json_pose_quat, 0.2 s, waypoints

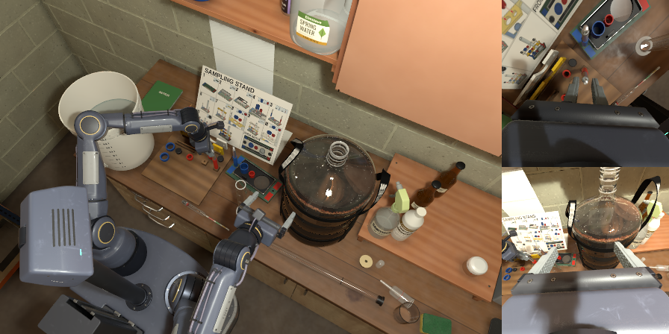R 365 -290 461, 88 -3 -47, -3 -100 0, 109. L 553 85 172, 12 -17 -98, -80 -60 0, 23. Base. Camera 8 -456 1448, 39 25 -89, 51 -86 -2
{"right": {"position": [0.365, -0.290, 0.461], "rotation": [0.007, 0.857, -0.013, 0.515], "gripper": 0.109}, "left": {"position": [0.553, 0.085, 0.172], "rotation": [0.049, 0.889, -0.447, 0.093], "gripper": 0.023}, "base": [0.000, 0.000, 0.000]}

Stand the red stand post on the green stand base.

{"left": {"position": [0.556, 0.080, 0.143], "rotation": [0.049, 0.888, -0.447, 0.094]}}
